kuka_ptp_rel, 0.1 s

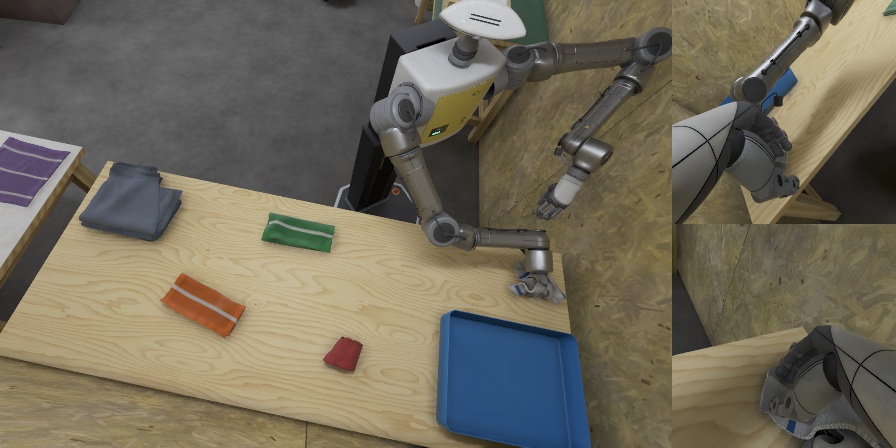R joints 55 5 -53 66 63 -58 -28, 649 157 20, 0 1 -100, 14 99 1, 28, tips 15 28 134, 25 72 135, 6 73 134, -11 71 132. L joints 91 84 -114 138 57 -23 30, 498 217 204, 0 0 -100, -53 85 0, 35, tips 14 -25 134, 25 -76 135, 6 -76 135, -11 -77 131. Torso joints 771. Base. Camera 574 -748 1150, -34 26 -90, 48 87 8

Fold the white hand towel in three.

R: GRIP(21.0)
R: SET_thumb({thumb_x 0.2, thumb_y 1.5, thumb_z 0.0})
R: SET_index({index_x 0.0, index_y -1.7, index_z 0.0})
R: SET_ring({ring_x 0.0, ring_y -1.4, ring_z 0.1})
L: GRIP(34.8)
